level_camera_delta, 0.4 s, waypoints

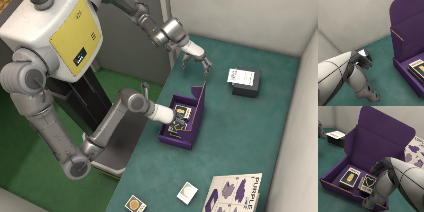R -93 1084 522, 9 98 19, 92 -1 -38, 85, tips 10 0 134, 26 101 136, 7 102 135, -11 43 71. L 29 1061 754, -6 98 -20, -96 0 29, 85, tips 10 -1 134, 26 -102 136, 7 -102 135, -11 -43 71. Base. Camera 1188, -12 87 47, 99 13 0

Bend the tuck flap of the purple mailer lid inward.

R487497484506501498501t500500500i500500500m500500500r500500500 L501500500500500500501t500500500i500500500m500500500r500500500 B500500500
